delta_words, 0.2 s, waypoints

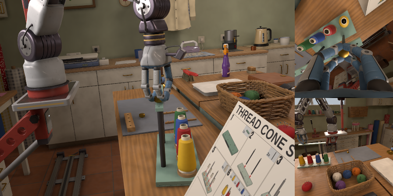R 16 214 763, 0 100 -1, -50 -1 -86, 0, tips 19 -8 145, 18 3 143, -18 8 145, -18 -6 145. Base. Camera 458, -2 27 96, 100 8 0

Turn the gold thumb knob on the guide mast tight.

R right 1 up 1 tipaway 0 open 1t499499500i500502500m500496498r500499499 B500500500
